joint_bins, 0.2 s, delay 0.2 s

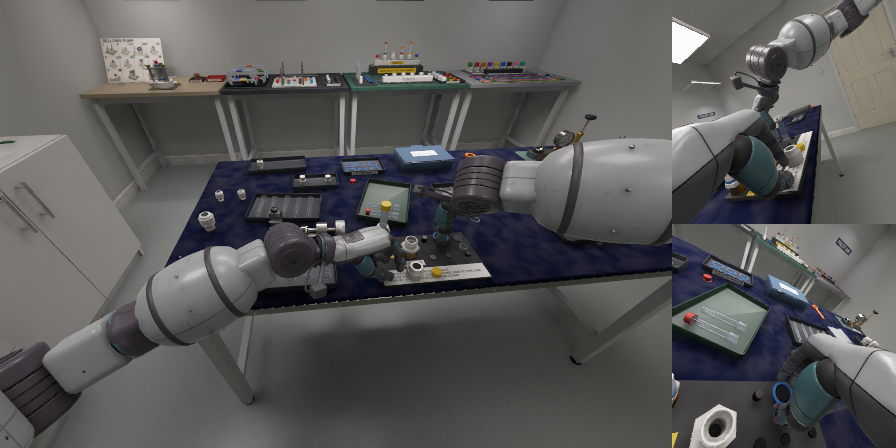R joints 133 57 -111 114 49 -72 92, 759 -294 32, 0 0 -100, 90 -43 -1, 33, tips 21 31 153, 34 85 154, 9 84 154. L joints 79 35 -60 114 69 -33 -1, 639 -141 36, 5 -58 -81, -41 73 -55, 0, tips 22 -44 153, 24 -73 155, 9 -54 93. Torso joints 302. Base. Head -1 40. Camera 255 -2 501, 76 -2 -65, -2 -100 0

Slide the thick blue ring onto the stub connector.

136 120 127 138 134 117 139 41 128 128 128 128 128 128 128 128 128 128 128 128 128 128 128 128 43 128 128 128 128 128 128 128 128 128 128 128 128 128 128 128
